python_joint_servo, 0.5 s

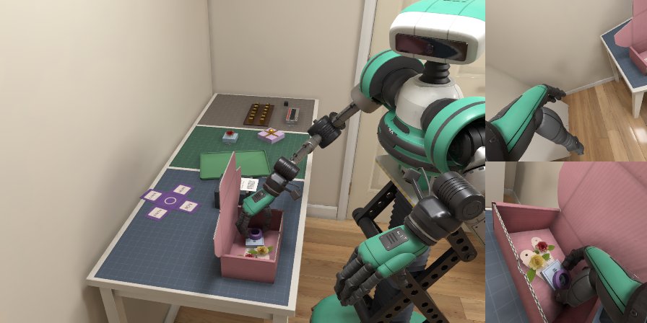R joints 34 25 -56 100 14 -69 46, 485 -20 43, 2 2 -100, 97 23 2, 48, tips 15 15 125, 24 78 125, 6 78 126, -10 40 62, -21 40 56. L joints -1 51 46 119 64 -103 0, 359 476 316, 0 0 -100, -100 0 0, 96, tips 15 12 123, 21 -106 124, 4 -106 125, -13 -107 122, -28 -104 102. Torso joints 353. Base. Camera 652 959 888, -11 -85 -51, -99 14 -2
right.servo_j([0.598, 0.432, -0.980, 1.746, 0.252, -1.209, 0.796])
right.gripper.move(0.048)
right.move_thumb(0.015, 0.015, 0.125)
right.move_index(0.024, 0.078, 0.125)
right.move_middle(0.006, 0.078, 0.126)
right.move_ring(-0.010, 0.040, 0.062)
right.move_little(-0.021, 0.040, 0.056)
left.servo_j([-0.013, 0.899, 0.795, 2.082, 1.119, -1.795, -0.005])
left.gripper.move(0.096)
left.move_thumb(0.015, 0.012, 0.123)
left.move_index(0.021, -0.106, 0.124)
left.move_middle(0.004, -0.106, 0.125)
left.move_ring(-0.013, -0.107, 0.122)
left.move_little(-0.028, -0.104, 0.102)
torso.move(0.353)
base.move(0.000, 0.000, 0.000)

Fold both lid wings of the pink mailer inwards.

right.servo_j([0.614, 0.436, -0.974, 1.773, 0.269, -1.242, 0.795])
right.move_thumb(0.015, 0.016, 0.125)
right.move_index(0.024, 0.077, 0.125)
right.move_middle(0.007, 0.079, 0.126)
right.move_ring(-0.010, 0.040, 0.066)
right.move_little(-0.021, 0.039, 0.059)
